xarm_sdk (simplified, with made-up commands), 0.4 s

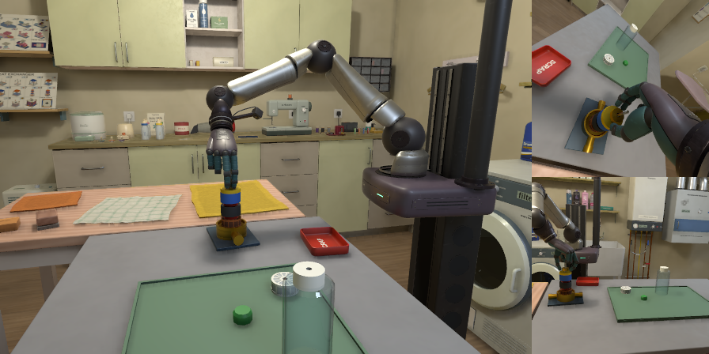R 559 70 979, -1 -1 -100, -6 100 -1, 35, tips 15 22 124, 24 72 125, 7 72 125, -10 42 62, -22 40 57. Base. Camera 549 941 1187, -9 -97 -22, -100 10 0
arm.set_servo_cartesian([559.2, 69.5, 979.0, -179.7, -0.4, -176.8])
arm.set_gripper_position(309)
arm.move_thumb(14.9, 21.9, 124.1)
arm.move_index(23.9, 71.8, 125.1)
arm.move_middle(6.5, 71.7, 125.0)
arm.move_ring(-10.2, 41.6, 62.2)
arm.move_little(-21.9, 39.7, 57.0)
base.move(0.0, 0.0, 0.0)

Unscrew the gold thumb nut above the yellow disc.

arm.set_servo_cartesian([558.8, 68.5, 978.6, -179.9, -0.1, -233.0])
arm.move_thumb(15.0, 22.1, 124.1)
arm.move_middle(6.6, 71.8, 124.9)
arm.move_ring(-10.1, 41.3, 65.4)
arm.move_little(-21.6, 39.5, 58.3)
base.move(-0.1, -0.1, 0.0)
